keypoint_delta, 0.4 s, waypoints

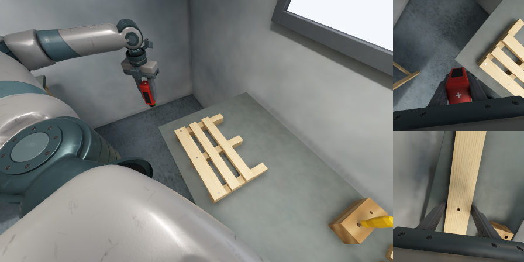R 840 715 -183, 0 100 0, -79 0 -61, 74. L -216 473 541, 0 100 0, 97 0 -24, 42. Base. Head 37 54. Camera 730, 0 81 59, 100 0 0

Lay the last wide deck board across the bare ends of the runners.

R500483499481499487517499515 L500499500491500502510500497
